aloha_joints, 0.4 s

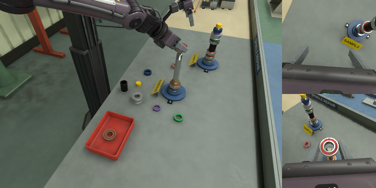R joints 73 57 -109 119 -11 -19 -106, 464 -43 1087, 46 61 -65, 80 -61 0, 50. L joints -18 -1 9 122 49 -83 -29, 380 364 1021, 30 17 -94, 50 -87 0, 110. Torso joints 945. Base. Camera 648 -691 1477, -35 61 -71, 88 48 -1
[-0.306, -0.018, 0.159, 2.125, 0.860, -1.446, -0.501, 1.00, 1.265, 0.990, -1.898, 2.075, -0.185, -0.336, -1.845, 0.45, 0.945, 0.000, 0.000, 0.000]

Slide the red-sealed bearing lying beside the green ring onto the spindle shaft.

[-0.306, -0.018, 0.159, 2.124, 0.860, -1.446, -0.500, 1.00, 1.242, 0.978, -1.905, 2.051, -0.157, -0.331, -1.867, 0.36, 0.945, 0.000, 0.000, 0.000]
